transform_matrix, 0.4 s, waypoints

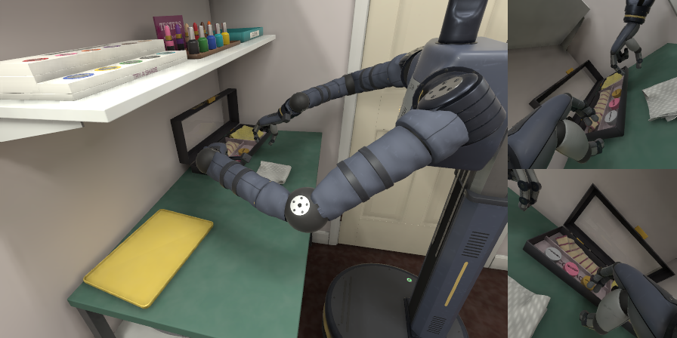R 589 -182 556, 21 -7 -97, 98 1 21, 40, tips 15 20 124, 24 74 125, 6 74 125, -10 40 66, -22 39 59. L 662 56 560, 19 -46 -87, -33 80 -50, 30, tips 15 -24 124, 23 -69 126, 6 -69 125, -10 -40 66, -21 -39 60. Base. Camera 242 798 1021, 33 -80 -50, -94 -35 -6
right matrix: 0.002 0.977 0.213 0.589 0.997 0.013 -0.071 -0.182 -0.072 0.213 -0.974 0.556; gripper: 0.040; thumb: 0.015 0.020 0.124; index: 0.024 0.074 0.125; middle: 0.006 0.074 0.125; ring: -0.010 0.040 0.066; little: -0.022 0.039 0.059
left matrix: -0.923 -0.334 0.193 0.662 -0.386 0.799 -0.461 0.056 0.000 -0.500 -0.866 0.560; gripper: 0.030; thumb: 0.015 -0.024 0.124; index: 0.023 -0.069 0.126; middle: 0.006 -0.069 0.125; ring: -0.010 -0.040 0.066; little: -0.021 -0.039 0.060
base: 0.000 0.000 0.000

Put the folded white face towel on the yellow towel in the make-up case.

right matrix: -0.006 0.994 0.106 0.482 1.000 0.006 0.001 -0.089 0.000 0.106 -0.994 0.519; middle: 0.006 0.075 0.125; little: -0.021 0.040 0.059
left matrix: -0.923 -0.334 0.193 0.662 -0.386 0.799 -0.461 0.056 -0.001 -0.500 -0.866 0.560; index: 0.024 -0.069 0.125; little: -0.021 -0.039 0.059
